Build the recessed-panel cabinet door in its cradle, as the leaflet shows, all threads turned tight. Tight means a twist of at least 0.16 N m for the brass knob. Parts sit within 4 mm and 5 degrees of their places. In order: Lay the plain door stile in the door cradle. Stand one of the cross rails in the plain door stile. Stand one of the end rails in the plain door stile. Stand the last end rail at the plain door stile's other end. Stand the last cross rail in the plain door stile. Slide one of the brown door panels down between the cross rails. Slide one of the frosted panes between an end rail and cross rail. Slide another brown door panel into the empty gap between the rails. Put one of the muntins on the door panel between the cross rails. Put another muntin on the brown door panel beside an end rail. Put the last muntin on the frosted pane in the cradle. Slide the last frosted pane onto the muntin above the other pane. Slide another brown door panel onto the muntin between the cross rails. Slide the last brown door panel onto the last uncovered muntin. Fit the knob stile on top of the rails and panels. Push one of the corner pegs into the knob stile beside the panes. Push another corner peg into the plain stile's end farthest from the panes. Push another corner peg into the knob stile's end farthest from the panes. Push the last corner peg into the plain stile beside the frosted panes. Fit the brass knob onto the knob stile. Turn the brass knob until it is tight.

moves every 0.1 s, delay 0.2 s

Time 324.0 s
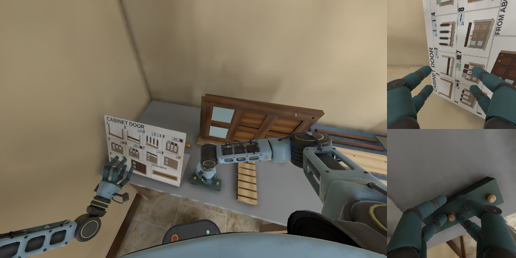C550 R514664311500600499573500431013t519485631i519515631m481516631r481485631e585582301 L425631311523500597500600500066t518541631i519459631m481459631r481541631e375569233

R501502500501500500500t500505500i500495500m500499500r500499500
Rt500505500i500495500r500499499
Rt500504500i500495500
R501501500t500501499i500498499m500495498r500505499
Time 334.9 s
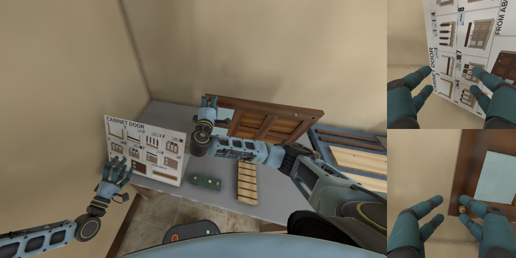C550 R519587361526505596515598490025t519479631i519521631m481521631r481479631e580592297 L425631311523500597500600500066t518541631i519459631m481459631r481541631e375569233

hold
R500496496t500501500i500499500m500499500r500501500
R500495492498499500500t500503500i500495499m500495499r500505499
R500499488493498501500t500499500i500499500m500499500r500501500
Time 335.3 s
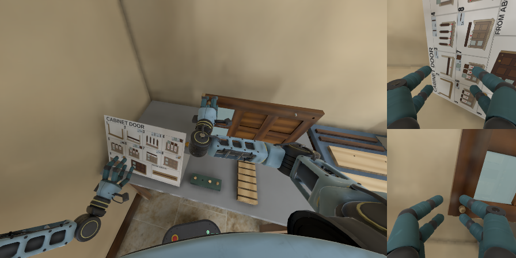C550 R519587361526505596515598490025t519479631i519521631m481521631r481479631e580592297 L425631311523500597500600500066t518541631i519459631m481459631r481541631e375569233

R502508486488496501500t500500501
R504523484481494502500t500499500
R505537482475492502500
R507551479469491502500i500501500
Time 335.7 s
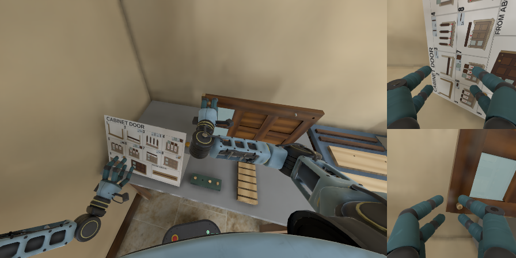C550 R519588357523514596515597482023t519479631i519519631m481520631r481481631e581592296 L425631311523500597500600500066t518541631i519459631m481459631r481541631e375569233

R508558477466491502500
R510561473464492502500
R510560469463494502500
R511557463462495502500
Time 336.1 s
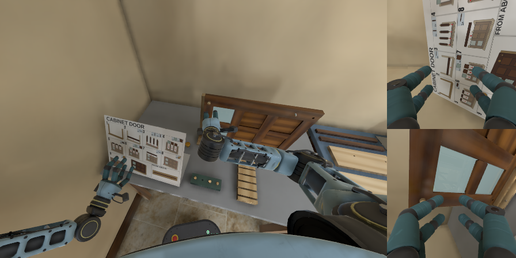C550 R520606350513548587517585451024t519479631i519520631m481520631r481480631e587594291 L425631311523500597500600500066t518541631i519459631m481459631r481541631e375569233

R513554459462495501500
R515550453463495501500
R517547449463495501500
R518543445464495502500
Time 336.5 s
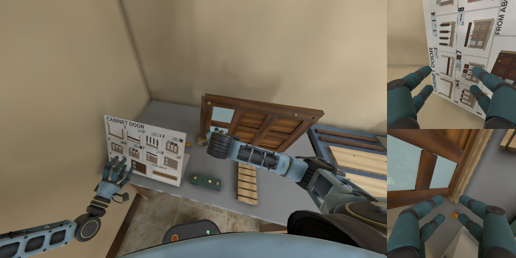C550 R524627338507580559520557420024t519479631i519520631m481520631r481480631e592595286 L425631311523500597500600500066t518541631i519459631m481459631r481541631e375569233

R518540443466495503500
R518538445470495503500
R516535450475496502500
R513531461482497502500
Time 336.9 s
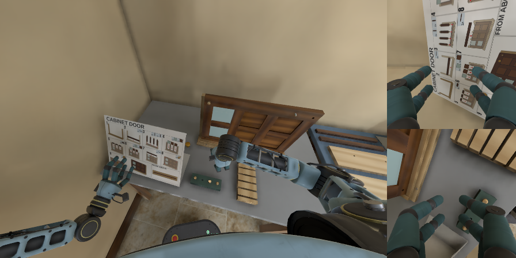C550 R530642318503597523524522405024t519479631i519520631m481520631r481480631e599595280 L425631311523500597500600500066t518541631i519459631m481459631r481541631e375569233

R509527472487498502500
R506521484
R503516492
R501509497
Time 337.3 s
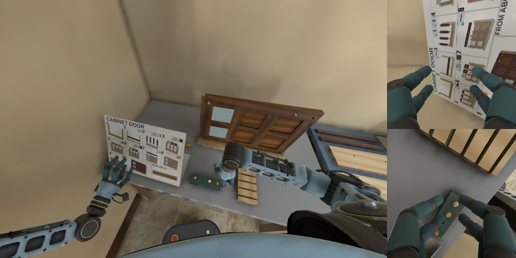C550 R534653305500600502528502404024t519479631i519520631m481520631r481480631e603594274 L425631311523500597500600500066t518541631i519459631m481459631r481541631e375569233

hold
hold
hold
R501503499
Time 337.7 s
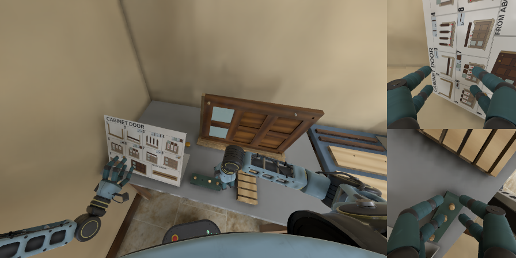C550 R534656304499600500528500404024t519479631i519520631m481520631r481480631e604594273 L425631311523500597500600500066t518541631i519459631m481459631r481541631e375569233

R501507499
R501512500500499499500
R501516500
R501516500
R501515499
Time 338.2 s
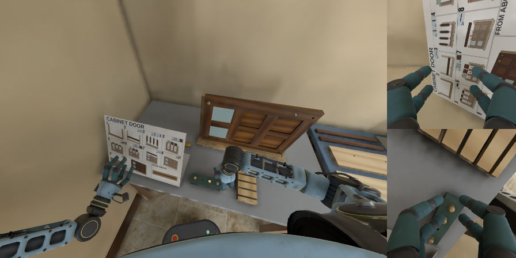C550 R534658304500600500528500404024t519479631i519520631m481520631r481480631e603595273 L425631311523500597500600500066t518541631i519459631m481459631r481541631e375569233

R500511499
R500508499
R500505499
R501503499
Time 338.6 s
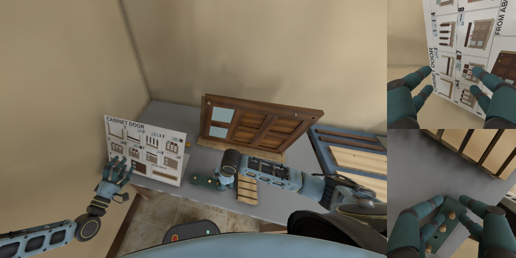C550 R534663304500600500529500404024t519479631i519520631m481520631r481480631e602596272 L425631311523500597500600500066t518541631i519459631m481459631r481541631e375569233

R501502499
hold
hold
Rt500505500i500495500m500496500r500505500
hold
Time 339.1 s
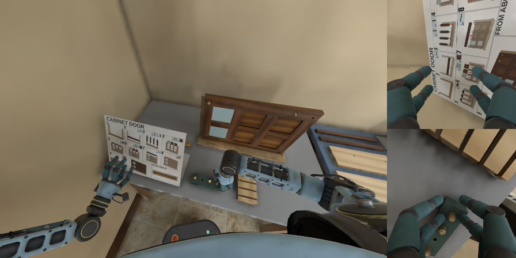C550 R534664305500600500529500404024t519479631i519520631m481520631r481480631e602597272 L425631311523500597500600500066t518541631i519459631m481459631r481541631e375569233

hold
Rt500505500i500495500m500495500r500505500
Ri500495500r500505500
Rt500505500i500495500m500496500r500505500
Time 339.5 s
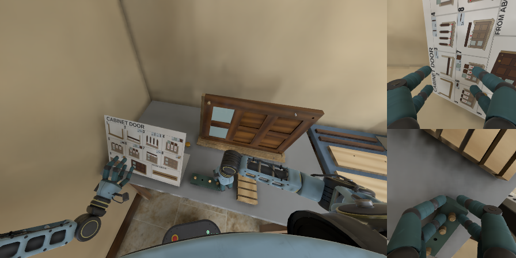C550 R534664305500600500529500404015t519484631i519516631m481517631r481483631e602597272 L425631311523500597500600500066t518541631i519459631m481459631r481541631e375569233

Rt500505500i500495500m500495500r500505500
Rt500505500i500495500r500505500
Rt500505500i500495500m500501500r500506500
R501502499t500505500i500495500m500501500r500501500
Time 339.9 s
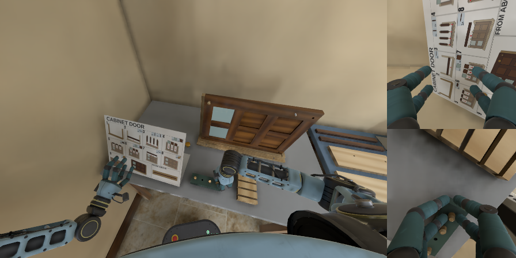C550 R534664305500600501529501404003t519490631i519510631m481514631r481485631e602597272 L425631311523500597500600500066t518541631i519459631m481459631r481541631e375569233

Rt500501499i500497498m500495498r500505498
R501501498t500504497i500493496m500489496r500510496
R501499498t500501499i500497498m500493498r500506498
R501495499t500501499
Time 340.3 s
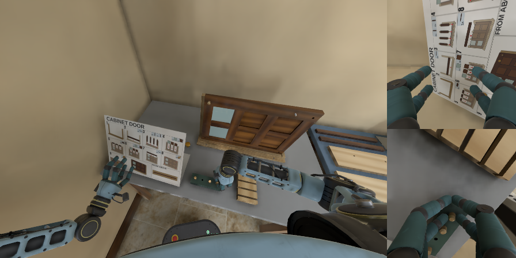C550 R534664305500600501529501404000t519493631i519507631m481514631r481486631e602597272 L425631311523500597500600500066t518541631i519459631m481459631r481541631e375569233

R501491499
R501484500
R502479500500500499500
R507476504503499496500
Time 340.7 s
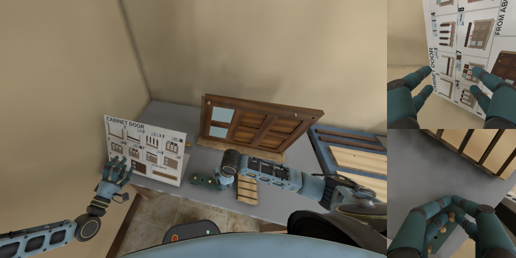C550 R534662304500600500529500404000t519493630i519507630m481513631r481487631e602596272 L425631311523500597500600500066t518541631i519459631m481459631r481541631e375569233

R514476508506497493500
R524479514510496488500
R532483519514494483500
R541490523518493478500
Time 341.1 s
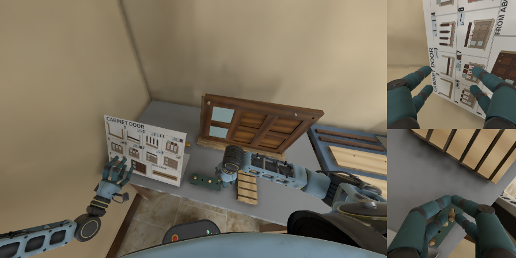C550 R537655306505600505531503405000t519493630i519507630m481513631r481487631e604594273 L425631311523500597500600500066t518541631i519459631m481459631r481541631e375569233

R547495526521491475500
R551498525523490474500
R553498522524489474500
R555499518524488474500
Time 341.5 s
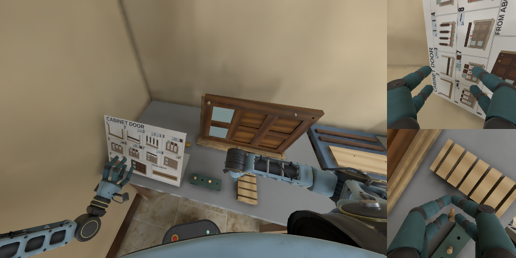C550 R551651315528592526541514410000t519493630i519506630m481513631r481487631e607590275 L425631311523500597500600500066t518541631i519459631m481459631r481541631e375569233

R556500514524486475500
R558502511524485475500
R560503509523483475500
R561504507522482476500
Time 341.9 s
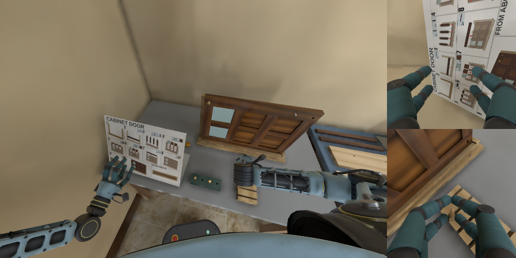C550 R570650322546570555558523422000t519493630i519506630m481513631r481487631e612585272 L425631311523500597500600500066t518541631i519459631m481459631r481541631e375569233

R562505506521481476500
R563504506520480476500
R564504505519479476500
R562504505516478477500
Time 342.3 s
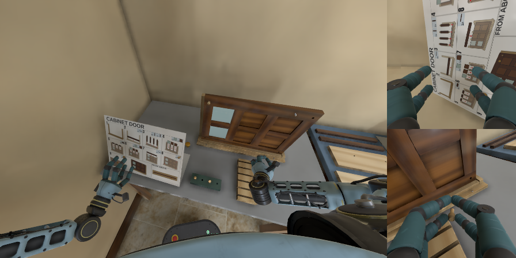C550 R591651326548539579578521442000t519493630i519506630m481513631r481487631e617579266 L425631311523500597500600500066t518541631i519459631m481459631r481541631e375569233

R558504506514479479500
R549506508510482483500
R539509509507486487500
R526512511504491492500
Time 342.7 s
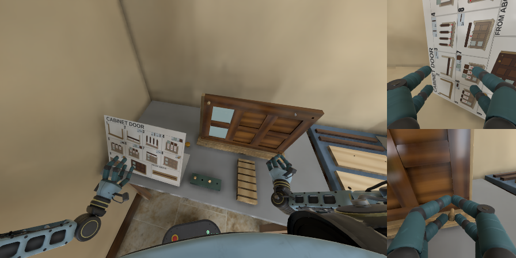C550 R611652329533511594594508466000t519493630i519506630m481513631r481487631e619576263 L425631311523500597500600500066t518541631i519459631m481459631r481541631e375569233

R516513511503496495500
R508511510501499498500
R504508507
hold
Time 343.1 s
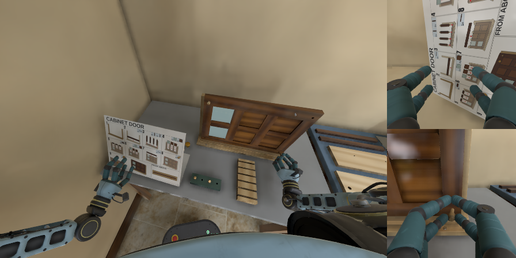C550 R620656333523502597597500477000t519493630i519507630m481513631r481487631e618580263 L425631311523500597500600500066t518541631i519459631m481459631r481541631e375569233

R500502501
hold
hold
R500500499
hold
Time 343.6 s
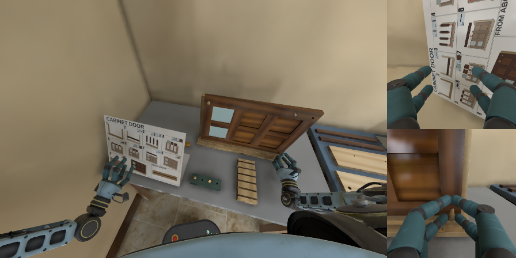C550 R620657335523503597597500477000t519493630i519506630m481513631r481487631e616582263 L425631311523500597500600500066t518541631i519459631m481459631r481541631e375569233

R500501499
R500502501501499500500
R500504503501498500500
R501505505502498500500
R501505505
R501503504
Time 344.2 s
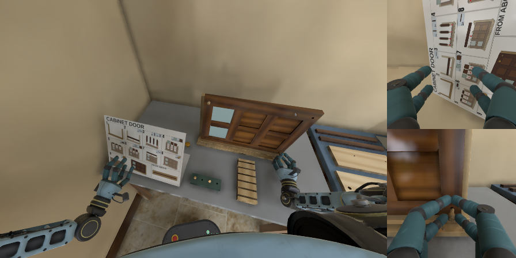C550 R620658336523502597597500477000t519493630i519506630m481513631r481487631e616583264 L425631311523500597500600500066t518541631i519459631m481459631r481541631e375569233

R501501503
R501500503
R501499503
R501499504
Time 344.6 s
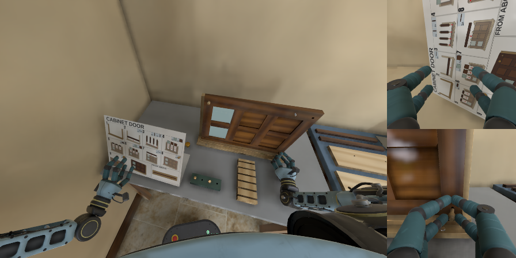C550 R621660337521501598598500479000t519493630i519506630m481513631r481487631e614586264 L425631311523500597500600500066t518541631i519459631m481459631r481541631e375569233

R501499505
R501499506
R502499507
R502499508
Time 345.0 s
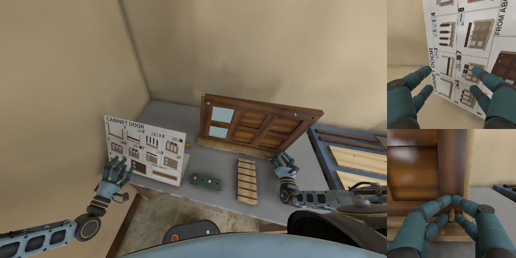C550 R621660339521501598598500479000t519493630i519506630m481513631r481487631e614586265 L425631311523500597500600500066t518541631i519459631m481459631r481541631e375569233

R503499508
R502500507
R501500505
hold
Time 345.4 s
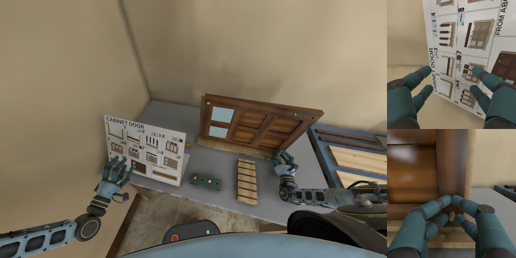C550 R622660342521501598598500479000t519493630i519506630m481513631r481487631e613586265 L425631311523500597500600500066t518541631i519459631m481459631r481541631e375569233

hold
hold
hold
Rt500498500i500502500m500498499r500503499
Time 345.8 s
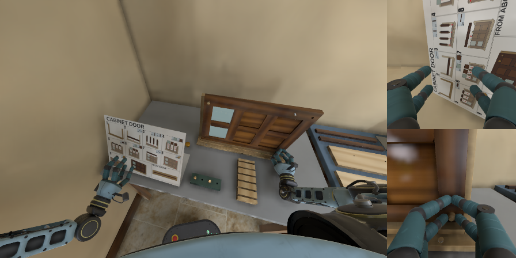C550 R622660343522501598598500478000t519493630i519506630m481513631r481487631e613587266 L425631311523500597500600500066t518541631i519459631m481459631r481541631e375569234

Rt500491501i500509501m500504500r500497500
Rt500487501i500514501m500508500r500493500
Rt500489501i500514501m500508501r500492500
R501499501t500492501i500513501m500508501r500492500
Rt500495500i500511501m500506501r500496500
Rt500498500i500509501m500506501r500499500
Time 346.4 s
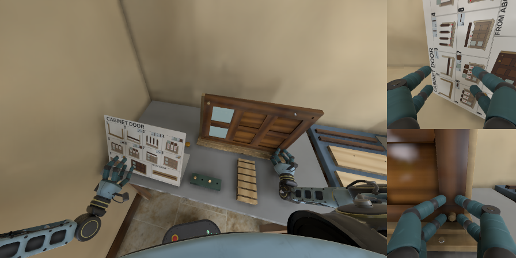C550 R622660343522501598598500478016t519482631i519515630m481517631r481482631e613587266 L425631311523500597500600500066t518541631i519459631m481459631r481541631e375569233

Ri500508501
Rt500501500m500505501r500501500
R501499500
R500499497i500503501
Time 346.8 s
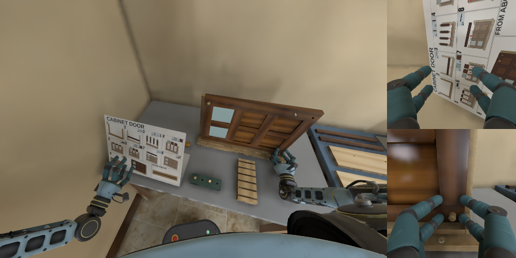C550 R622660343522501598598500478028t519478631i519522631m481521631r481478631e613587266 L425631311523500597500600500066t518541631i519459631m481459631r481541631e375569233

R499499492i500497500
R496499488i500495500
R492499487m500499500
R488499490m500497500
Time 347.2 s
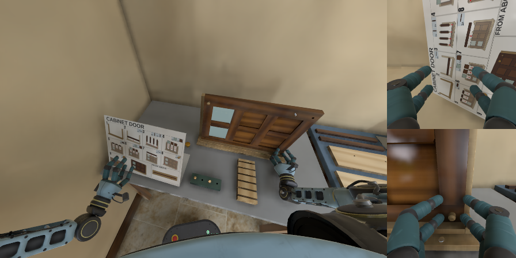C550 R622660342522501598598500478031t519479631i519526631m481524632r481479631e613586265 L425631311523500597500600500066t518541631i519459631m481459631r481541631e375569233

R486499496m500497499
R487499501i500499500
R491499503
R495499504
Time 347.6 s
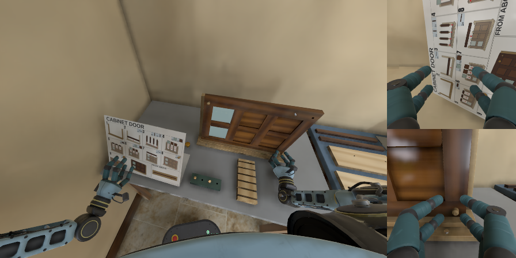C550 R618660339522501598598500478027t519479631i519522631m481522632r481479631e614586265 L425631311523500597500600500066t518541631i519459631m481459631r481541631e375569233

R499500504
R501500504
R501500504
hold
